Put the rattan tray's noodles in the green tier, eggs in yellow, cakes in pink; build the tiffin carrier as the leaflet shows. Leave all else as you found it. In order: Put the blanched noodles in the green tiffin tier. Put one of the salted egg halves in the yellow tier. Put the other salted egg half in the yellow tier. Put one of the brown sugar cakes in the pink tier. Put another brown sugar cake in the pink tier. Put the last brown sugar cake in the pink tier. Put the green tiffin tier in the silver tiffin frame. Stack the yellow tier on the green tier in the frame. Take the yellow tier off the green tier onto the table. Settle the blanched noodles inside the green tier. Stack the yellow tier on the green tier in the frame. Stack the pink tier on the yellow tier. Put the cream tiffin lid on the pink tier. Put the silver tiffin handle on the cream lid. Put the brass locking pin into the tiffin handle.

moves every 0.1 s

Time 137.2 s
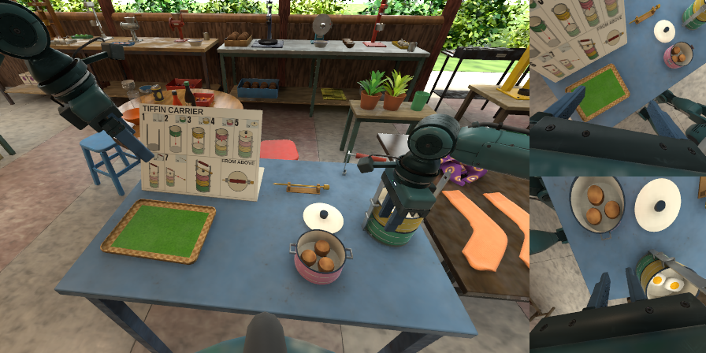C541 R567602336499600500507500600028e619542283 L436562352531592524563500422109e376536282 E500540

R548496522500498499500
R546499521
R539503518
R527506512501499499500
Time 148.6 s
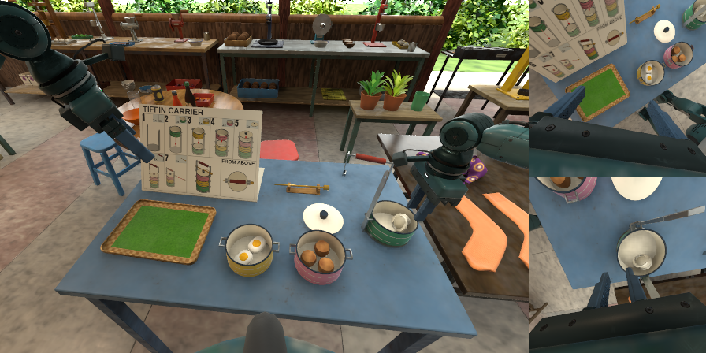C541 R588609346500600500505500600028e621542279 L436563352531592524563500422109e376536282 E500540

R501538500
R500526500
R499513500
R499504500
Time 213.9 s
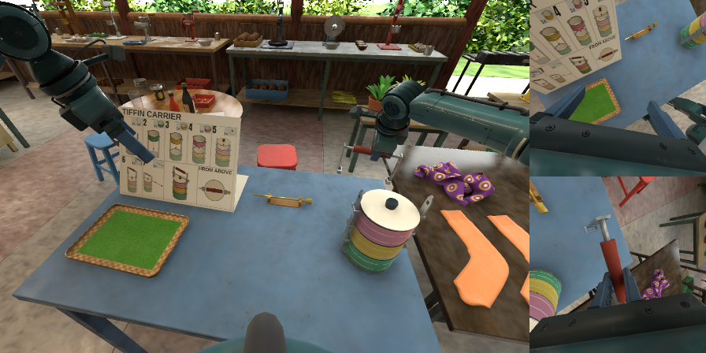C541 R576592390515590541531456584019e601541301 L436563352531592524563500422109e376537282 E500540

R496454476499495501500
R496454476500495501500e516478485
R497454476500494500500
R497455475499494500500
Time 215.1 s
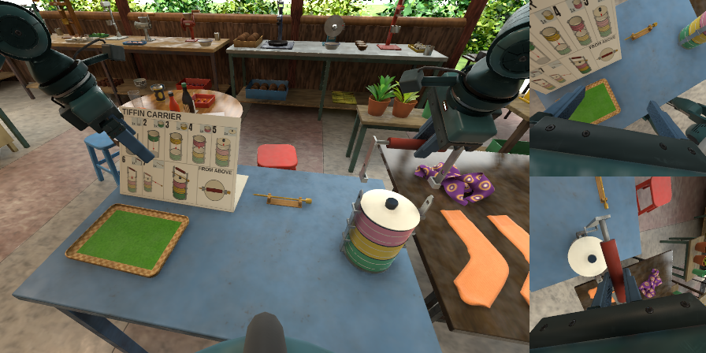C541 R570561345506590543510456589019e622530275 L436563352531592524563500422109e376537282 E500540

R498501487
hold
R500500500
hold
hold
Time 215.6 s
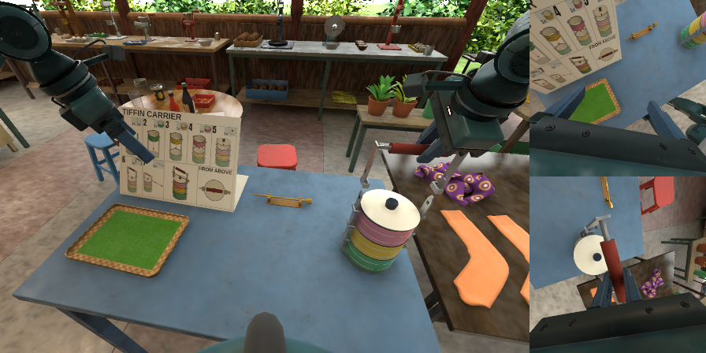C541 R570561343505590543509457590019e623530273 L436563352531592524563500422109e376537282 E500540

hold
hold
R501506500
R502511500
R502508500
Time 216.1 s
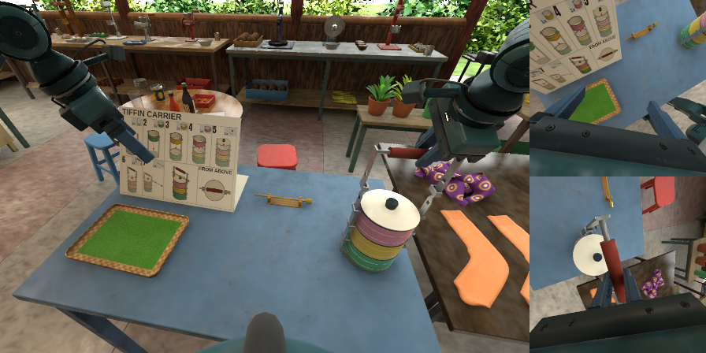C541 R571564343505590543510457590019e624531272 L436563352531592524563500422109e376537282 E500540

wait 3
R500500500
hold
hold
R499502500499501500500
R499505500
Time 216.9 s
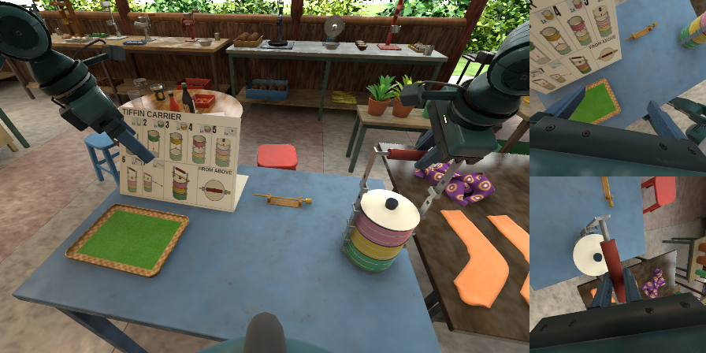C541 R571565343506591542510458590019e624532273 L436563352531592524563500422109e376537282 E500540

R500507500
R501506500
R500504500
hold
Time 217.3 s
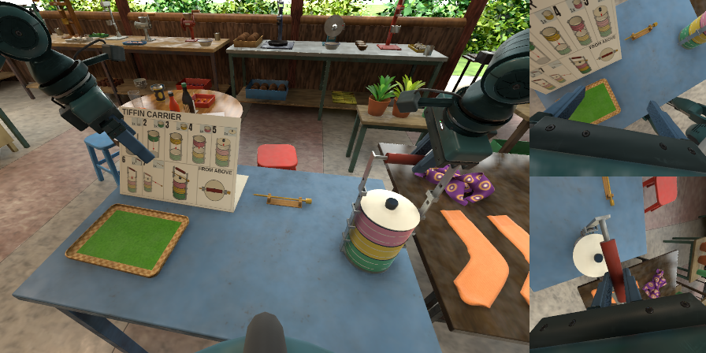C541 R571567343506591542510458590019e624532273 L436563352531592524563500422109e376537282 E500540

hold
R500499499
hold
hold
hold
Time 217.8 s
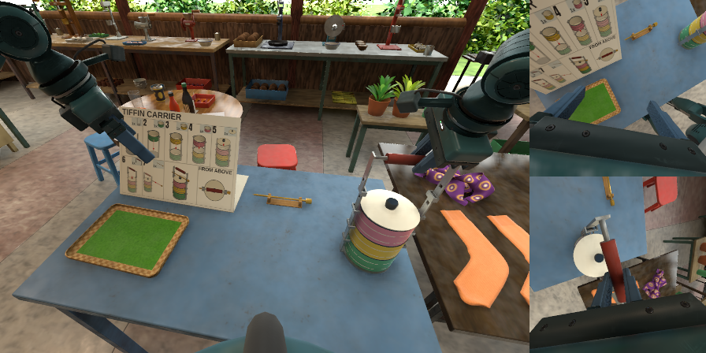C541 R571567343506591542510458590019e624532272 L436563352531592524563500422109e376537282 E500540

R500511500
R500521500
R500525500
R500522500
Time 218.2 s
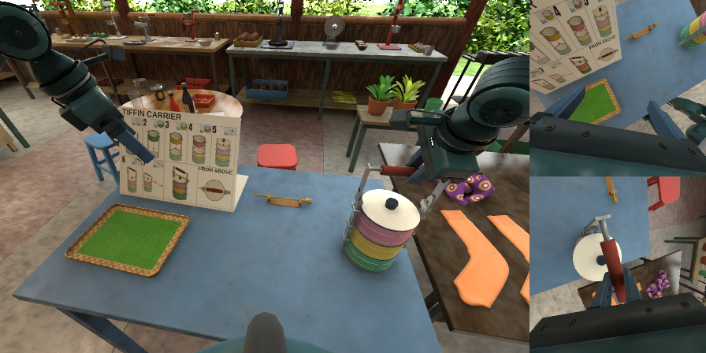C541 R571576343506591542510458590019e624535272 L436563352531592524563500422109e376537282 E500540

R500516500
R501511500
R500505499
hold
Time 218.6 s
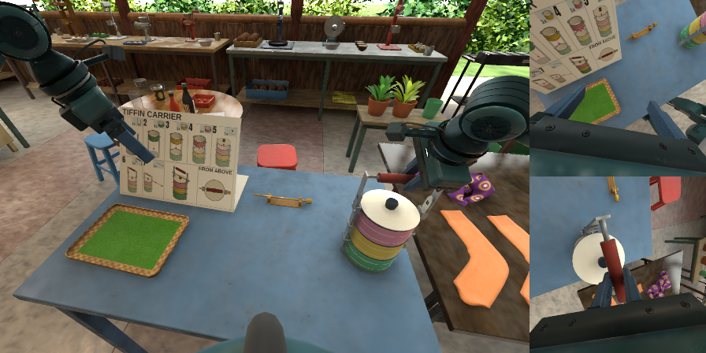C541 R571579343506590542510457590019e625536272 L436563352531592524563500422109e376537282 E500540

R500502500
hold
R500503500499500500524
hold
hold
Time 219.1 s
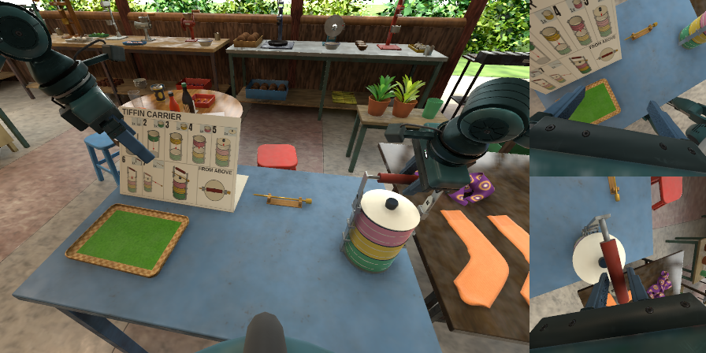C541 R571580343506591542510458590036e625537272 L436563352531592524563500422109e376537282 E500540

R500499500
hold
hold
R500498500
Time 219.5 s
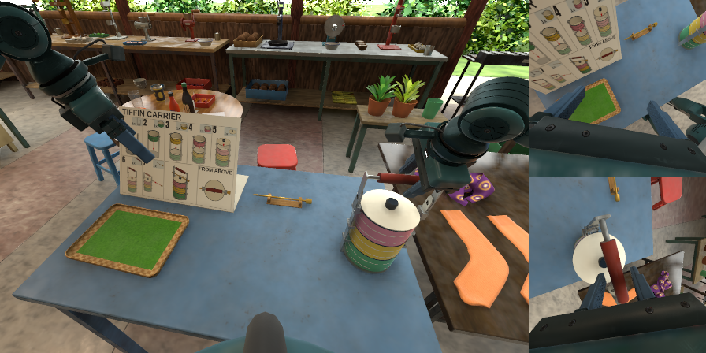C541 R571580343506591542510458590043e625537272 L436563352531592524563500422109e376537282 E500540

R499490496
R500480492
R505475495497503503500
R512475503493506507500
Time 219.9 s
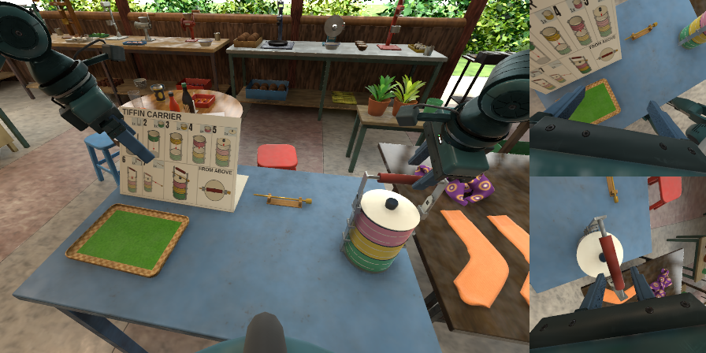C541 R572572341505591540512459591043e625535271 L436563352531592524563500422109e376537282 E500540

R518482511490508509500
R521489517489509510492e496494507
R522493519489509510500e494495511
R522494520489509510500e493494512
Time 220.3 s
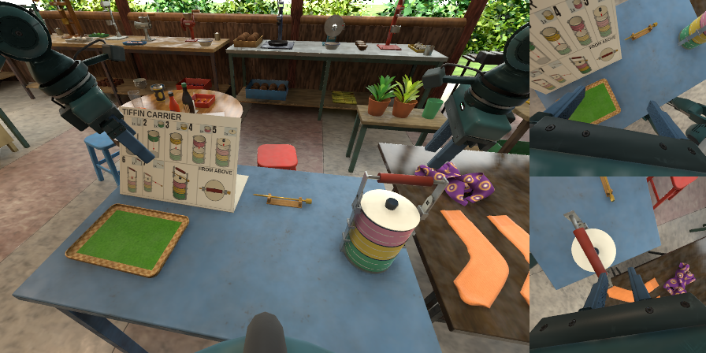C541 R581566349494597523531480593035e623533274 L436563352531592524563500422109e376537282 E500540

R522497520489510510500e491495515
R523498520489510509500e489497518
R522499519489509509500e487500521
R520500518490508509500e486499521
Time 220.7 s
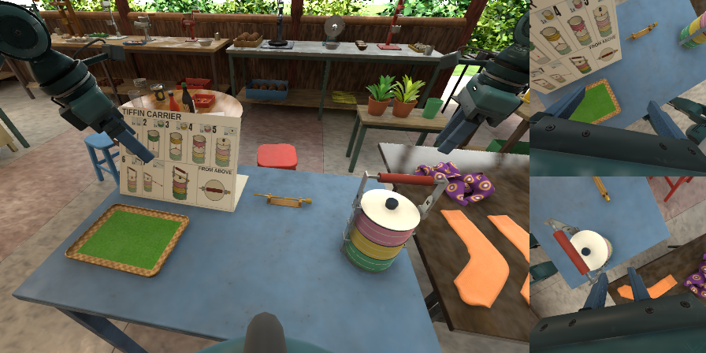C541 R590565357482598507544502590035e619531281 L436563352531592524563500422109e376536282 E500540

R516501514493507507500
R511500510495505504500
R506500505497503502500
hold
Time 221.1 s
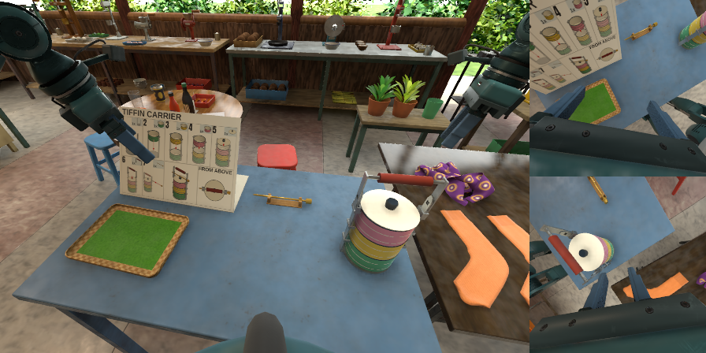C541 R594565361476597502549511586035e614531287 L436563352531592524563500422109e376537282 E500540

hold
hold
B500500501
B500501509
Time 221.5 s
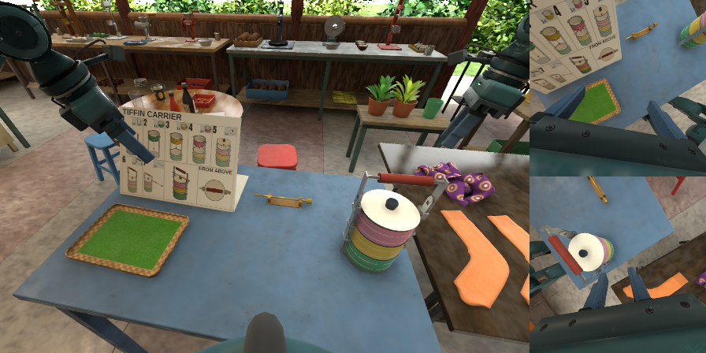C541 R594565361476597502550510586035e614531287 L436563352531592524563500422109e376537282 E500540

B500501524
B501502541
B501502555
B501503563
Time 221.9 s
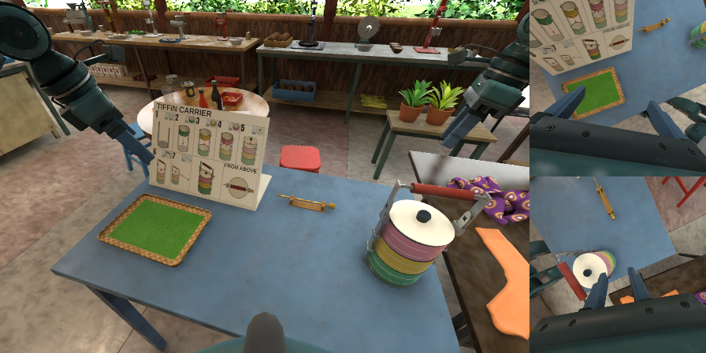C541 R594565361476597502550510586035e616531284 L436563352531592524563500422109e377537284 E500540

B501503566
B501503564
B500502557
R501500500 B500502545
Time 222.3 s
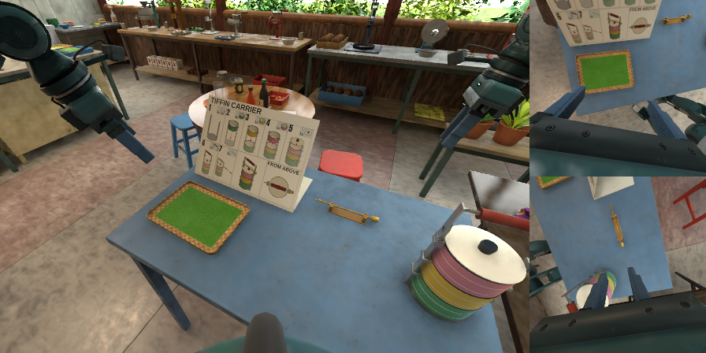C541 R594565361476597502550510586035e616531285 L436563352531592524563500422109e377537284 E500540

B501501529
B501500512
hold
hold
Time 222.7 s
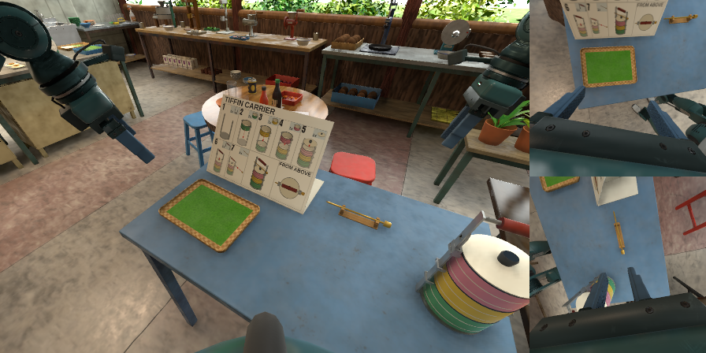C541 R594565361476597502550510586035e614531287 L436563352531592524563500422109e376537281 E500540

hold
hold
hold
hold
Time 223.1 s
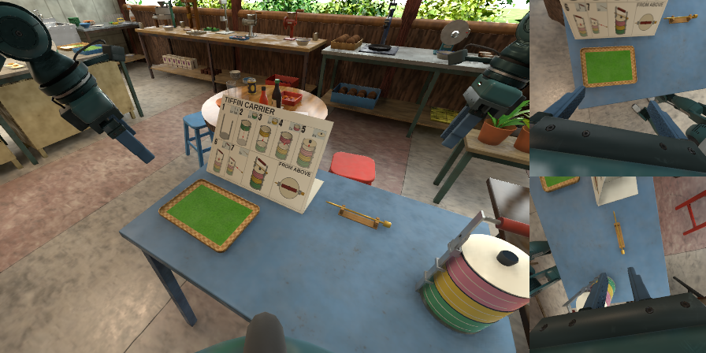C541 R594565361476597502550510586035e614531287 L436563352531592524563500422109e376537282 E500540

R500511500
R500524500
R500537500
R499545499
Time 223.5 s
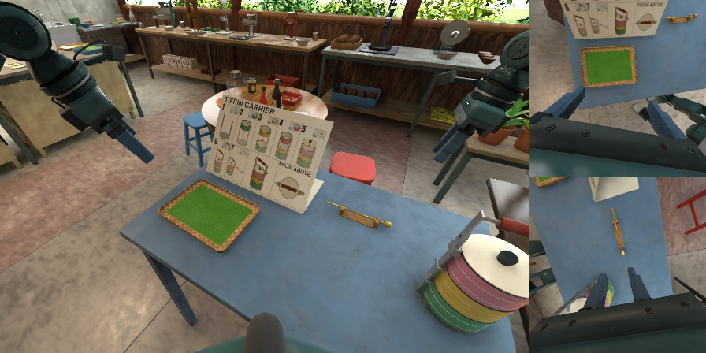C541 R594577361476597502550510586035e616535286 L436563352531592524563500422109e376537282 E500540

R499550499
R499551500e502514497
R500551500e500514499
R500551499
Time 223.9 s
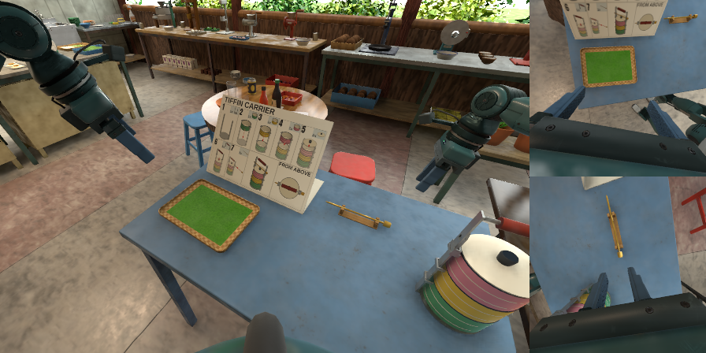C541 R594596361476597502550511586035e617542285 L436563352531592524563500422109e376537282 E500540

R500550499500500499500
R499546500
R499536500
R500525500
